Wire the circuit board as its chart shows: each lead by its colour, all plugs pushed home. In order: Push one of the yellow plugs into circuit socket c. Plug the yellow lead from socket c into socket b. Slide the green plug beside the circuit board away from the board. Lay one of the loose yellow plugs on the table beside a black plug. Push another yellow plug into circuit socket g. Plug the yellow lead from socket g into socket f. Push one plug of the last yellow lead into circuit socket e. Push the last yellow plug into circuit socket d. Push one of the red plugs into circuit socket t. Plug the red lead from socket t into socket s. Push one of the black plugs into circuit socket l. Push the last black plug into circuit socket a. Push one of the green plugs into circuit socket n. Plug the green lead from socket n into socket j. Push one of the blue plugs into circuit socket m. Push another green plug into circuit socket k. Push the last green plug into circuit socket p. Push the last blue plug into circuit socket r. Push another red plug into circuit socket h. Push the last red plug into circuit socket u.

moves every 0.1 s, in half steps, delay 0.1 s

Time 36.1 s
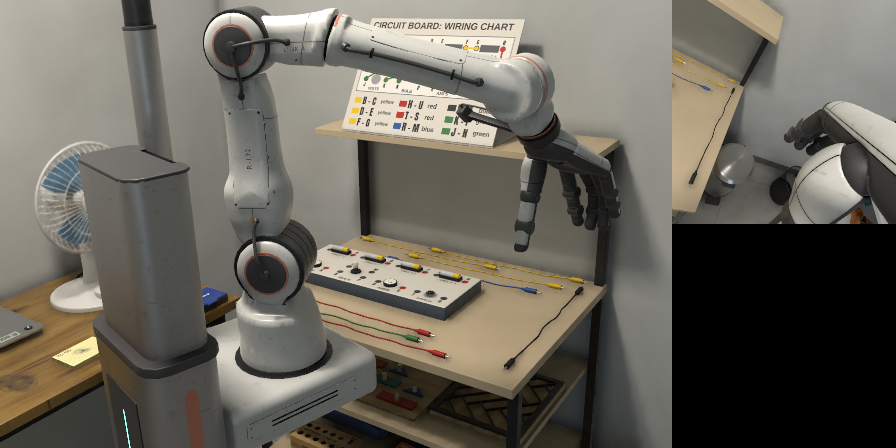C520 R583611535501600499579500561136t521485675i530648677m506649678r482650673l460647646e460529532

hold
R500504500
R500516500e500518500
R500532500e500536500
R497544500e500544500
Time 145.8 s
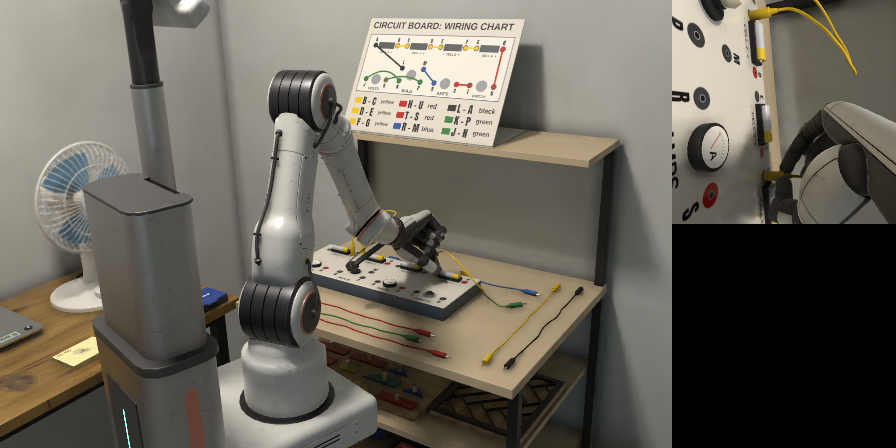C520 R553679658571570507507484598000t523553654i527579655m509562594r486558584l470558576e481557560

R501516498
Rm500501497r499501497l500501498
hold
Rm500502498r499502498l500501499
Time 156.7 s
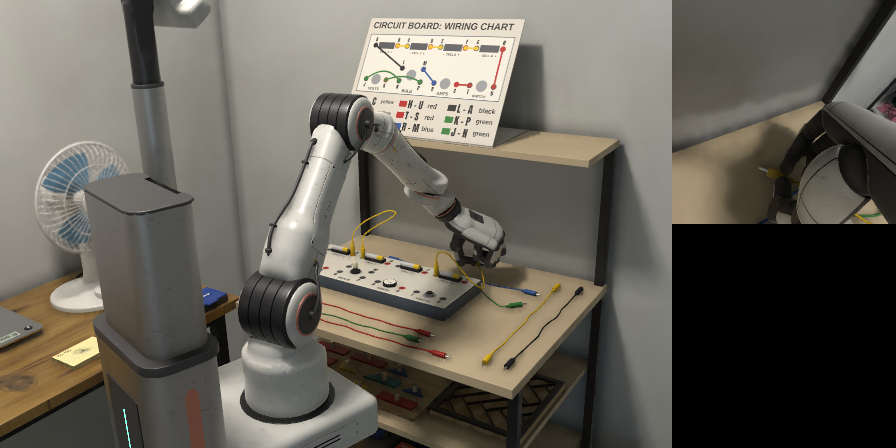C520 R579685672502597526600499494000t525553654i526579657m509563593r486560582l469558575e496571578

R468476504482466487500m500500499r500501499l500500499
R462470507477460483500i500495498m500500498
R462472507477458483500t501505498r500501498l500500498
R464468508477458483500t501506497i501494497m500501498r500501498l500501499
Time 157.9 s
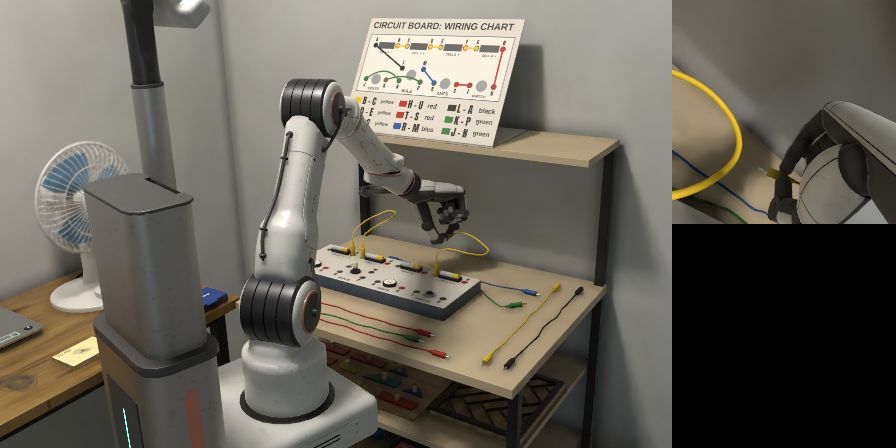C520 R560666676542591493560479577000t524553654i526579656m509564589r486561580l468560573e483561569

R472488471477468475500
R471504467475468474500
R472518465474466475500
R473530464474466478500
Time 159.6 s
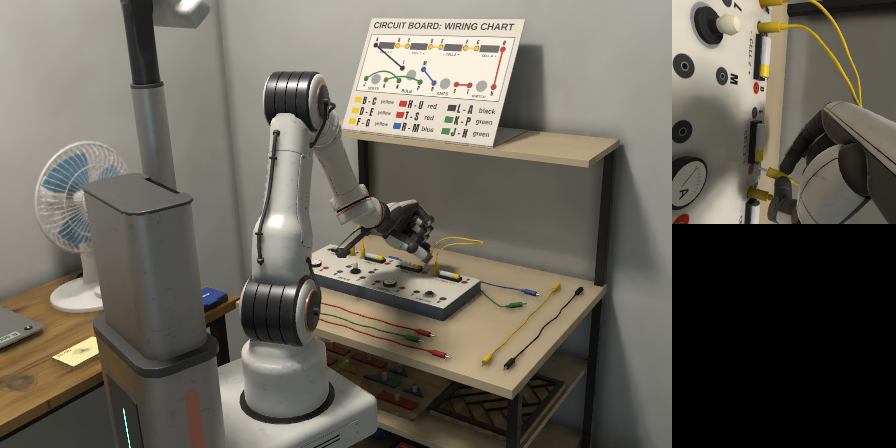C520 R549674664577564495507500600000t524553654i526579657m509564590r485561580l469559573e477558563

R498512490
R507506498
R513506503
R510506503
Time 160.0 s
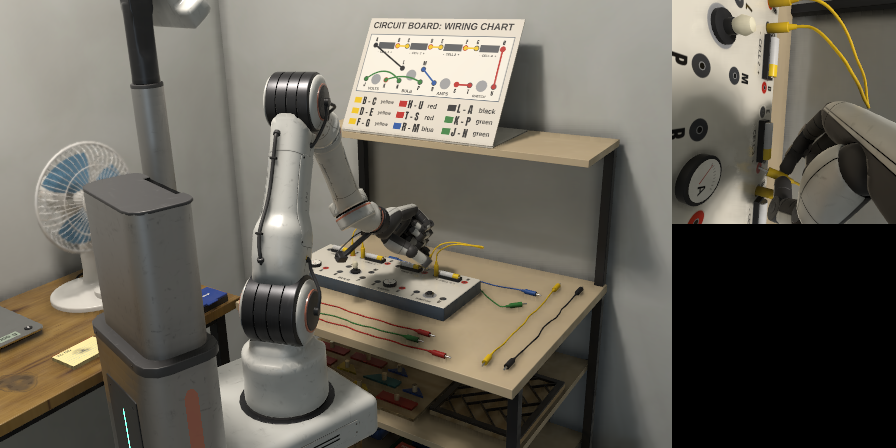C520 R549677663577564495507500600000t524553654i526579657m509564590r485561580l469559573e478558565

R500500500
R488496495t501505498i501495498
R484496494t501506497i501494497r500500499
R485498495t501505498i501495498m500500499
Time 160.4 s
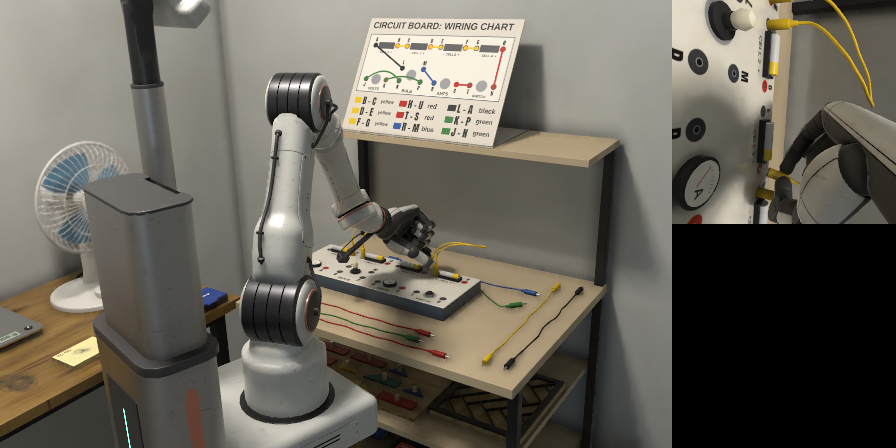C520 R548677663577564495507500600000t524553654i526579657m509564590r485561580l469559573e477558565

R485500495t501504498i501496498
R487502497
R491506498t502505498i501495497
Rt502506498i501494497
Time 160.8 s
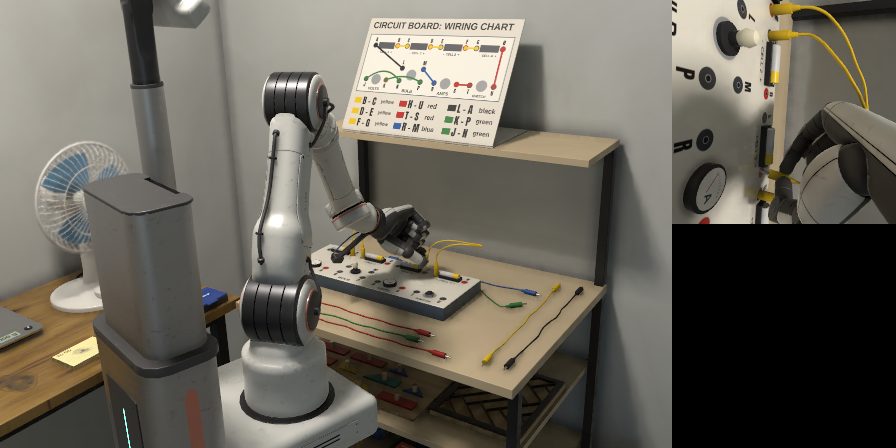C520 R546677663577564495507500600000t524553654i526579657m509564589r485561580l469559573e477558564

Rt502507497i501493496r500501499
R498504496t502508496i501492496
Rt503509496
hold
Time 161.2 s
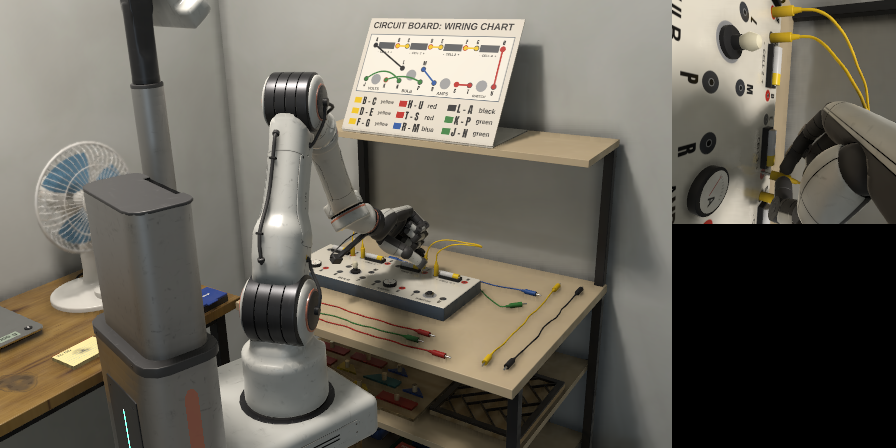C520 R546677663577564495507500600000t524553654i526579657m509564589r486561580l469559573e477558564

hold
R500496497
R501490498
R504484498t502508497
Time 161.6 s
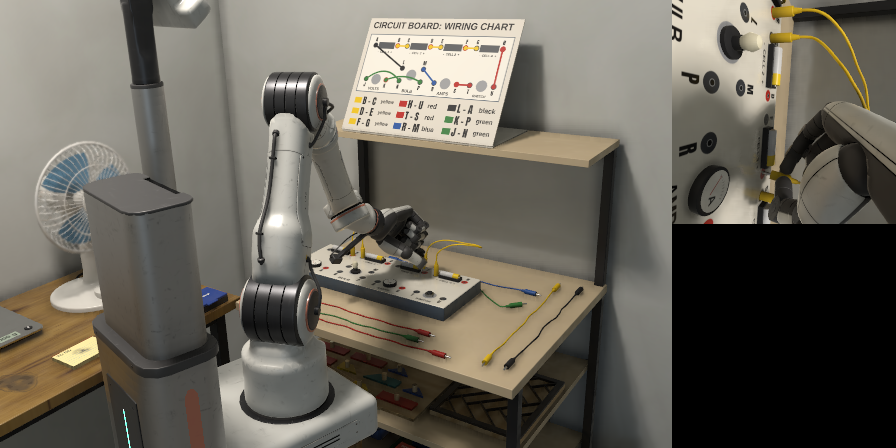C520 R545677663577564495507500600000t525553654i526579657m509564589r486561580l469559573e476558564

R507482498t501505498i501495498l500500499
R505488497t501504498i501496498
Rm500500501l500500501
Rt500504498r500500501
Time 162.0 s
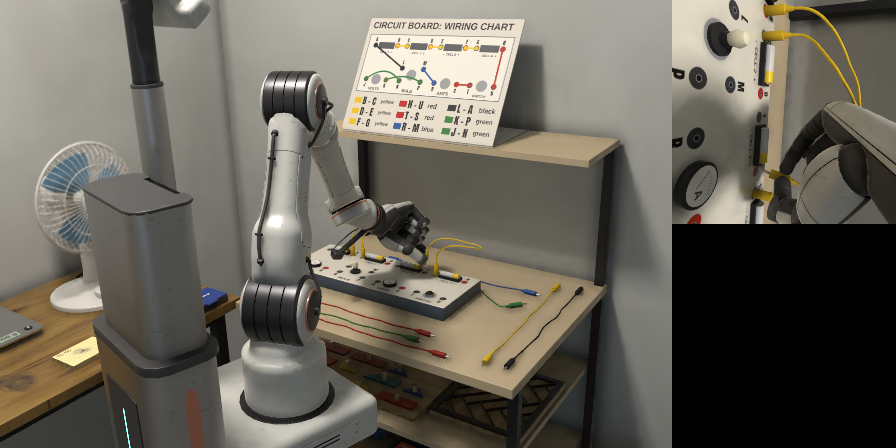C520 R546674663577564495507500600000t525553655i526579657m509564589r486561579l468559572e476557562

hold
hold
R503506497
R505512497
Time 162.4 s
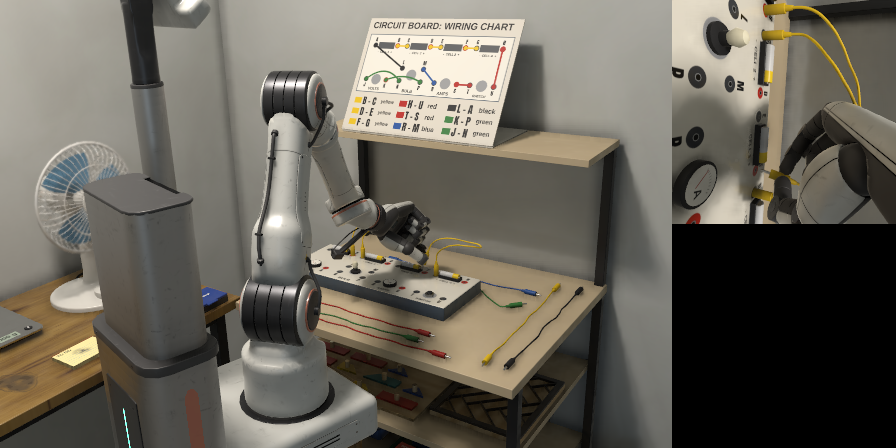C520 R547675663577564495507500600000t525553655i526579657m509564590r486561580l468560573e476557563

R511512499
R514508502
R513506503
R510504503
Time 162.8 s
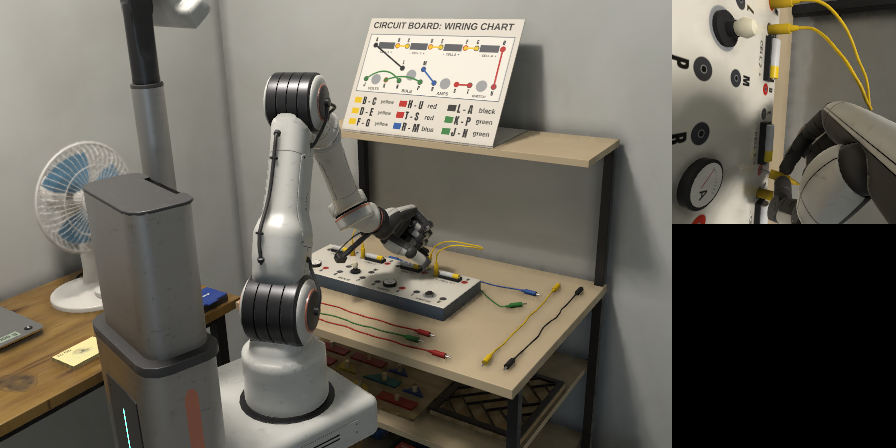C520 R549677664577564494507500600000t525553654i526579657m509564590r486561580l468560573e478559565

R500500500
R490496494
R484494494
R487498497
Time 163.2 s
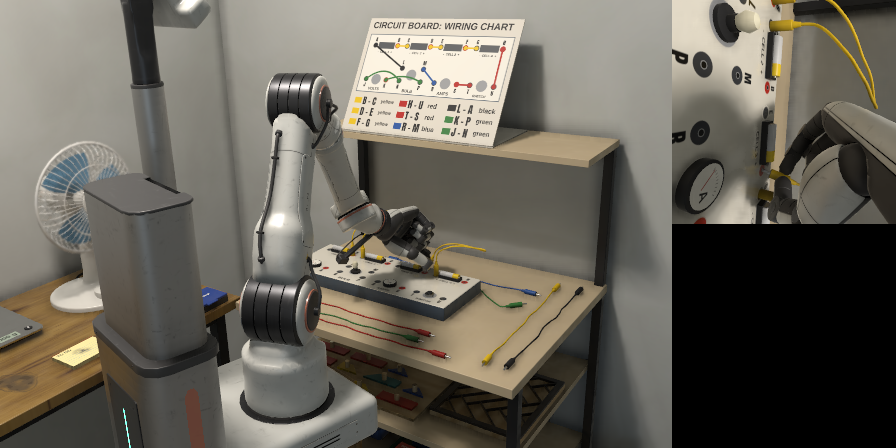C520 R548678664577564495507500600000t524553655i526579657m509564590r486561580l468560573e478558565

R489502498
R490504497
R493504496t502505498
Rt502506497i501494497r500500499l501500499
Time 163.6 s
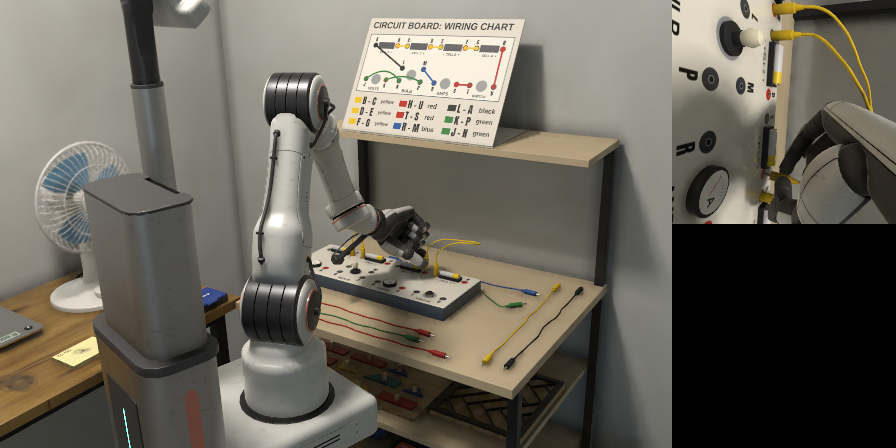C520 R546678664577564495507500600000t524553655i526579657m509564590r486561580l468560573e477558565

R500502497t502507497
Rt501508496i501493496m500500499
Rt501509496i501492496
Rt501508496i501493496
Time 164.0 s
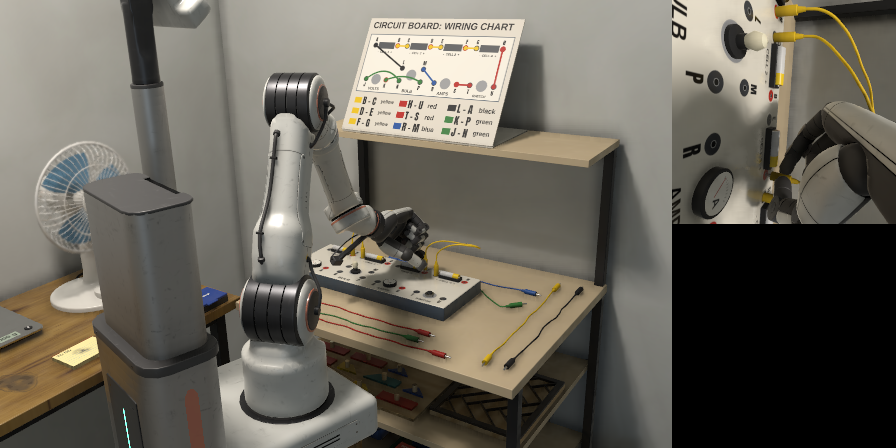C520 R546678663577564495507500600000t524553654i526579657m509564589r486561580l469559572e477558565

Rt501507497i501493497
R500502497t502509496i502492496
R500506497i502491495
R500506497t502511495i502490495
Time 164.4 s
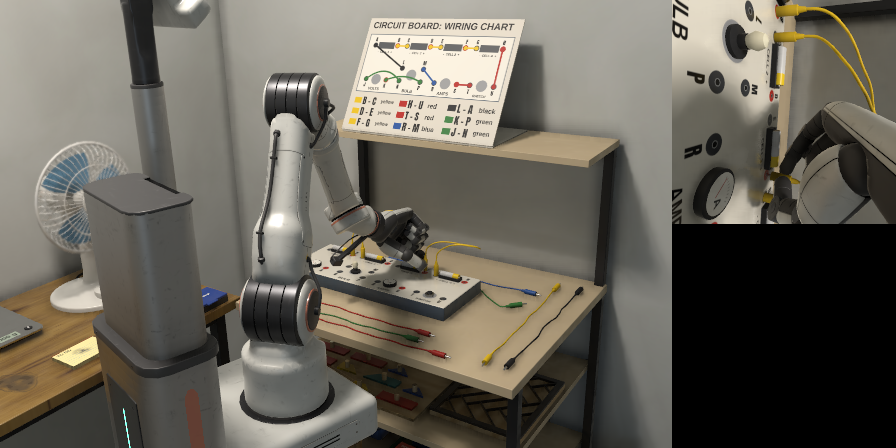C520 R546679663577564495507500600000t524553655i526579657m509564589r486561580l469559572e477559566

Rt501509496i501491496
R500500497t501503499i501497499
R501496498503500500500t500499500i500501500
R507488495511500499500t500498500i500502500
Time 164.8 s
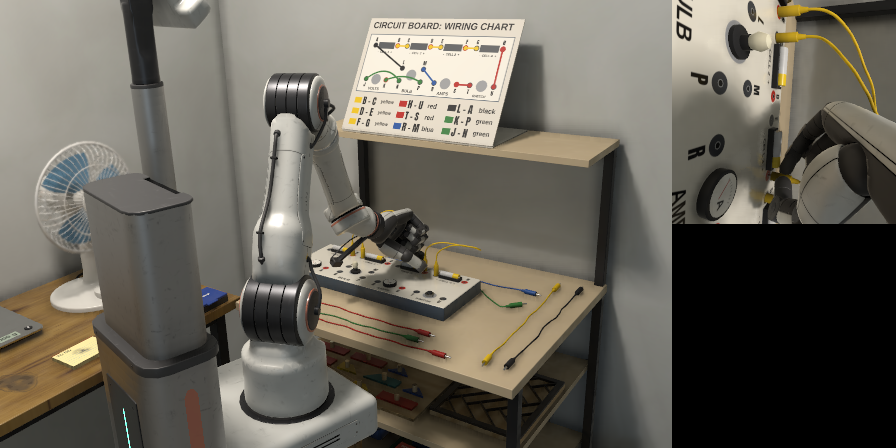C520 R546679664577564496507498600000t524553655i526579657m509564589r486561580l469559572e477559566

R509480492520500499500t500497500i499503500
R508484494520500499500t500497500i500503500
R504494495517500499500t500497500i500502500
R501498498510500498500t500499500
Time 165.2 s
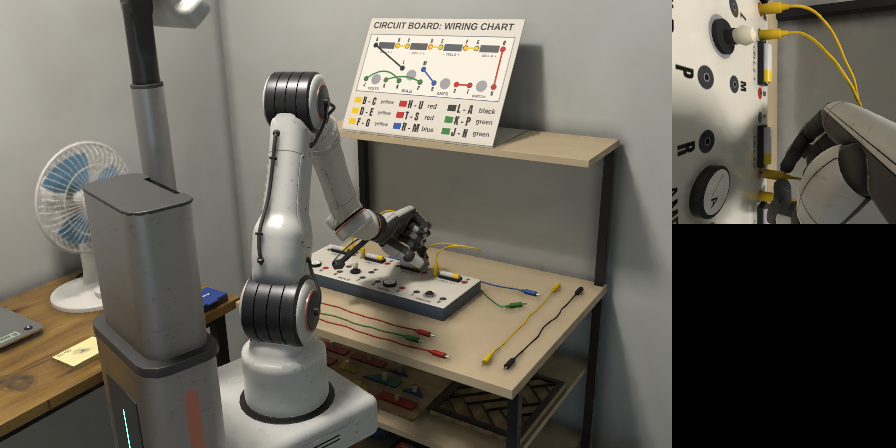C520 R547677663577564504507486599003t524549655i526583657m509564589r486561580l469559572e477558564

Ri499501500m500499506r500497504l501498504
Rm500499508r500496505l500498504
Rt500504500i500496499m499498515r500497513l501497512
Rt500506500i501494499
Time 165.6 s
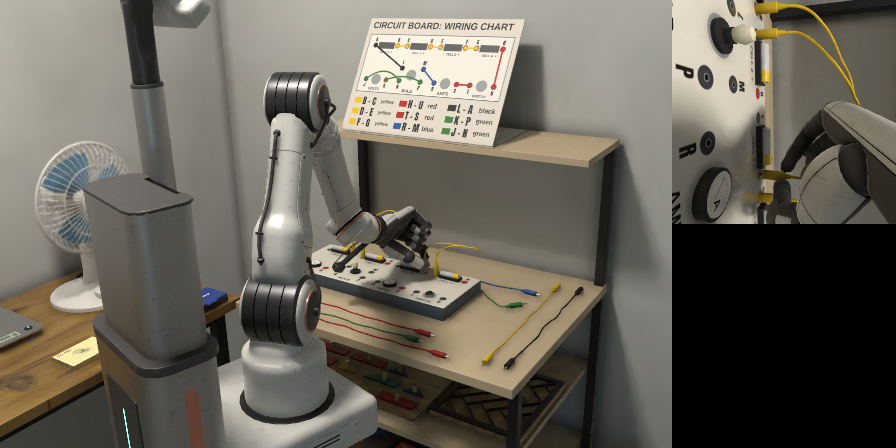C520 R547677663578563504507484599000t524551655i526582657m509561601r486557590l469556581e477558564

hold
Rt501502498i501497498l501500501
Rt502509495i502490494m500501497r500500497l501500497
Rt502516491i503483490m500500495r500500496
